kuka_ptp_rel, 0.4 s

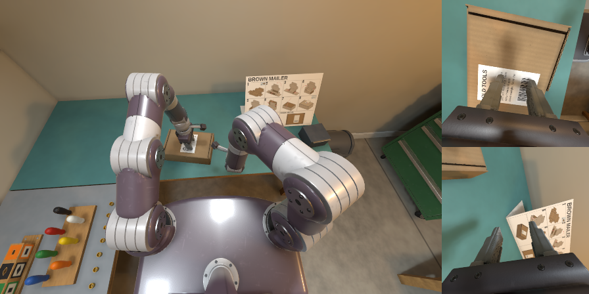R joints -31 14 73 89 40 -57 89, 466 -86 935, 86 -11 -50, 50 -9 86, 50. L joints -4 57 4 98 12 20 74, 483 142 857, 2 -8 -100, -99 14 -3, 44. Torso joints 766. Base. Head -2 60. Camera 10 -2 1625, 50 -1 -86, -3 -100 0

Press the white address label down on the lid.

L: PTP_REL {A1 0.06, A2 -1.17, A3 0.32, A4 1.05, A5 0.12, A6 -0.19, A7 -0.20}
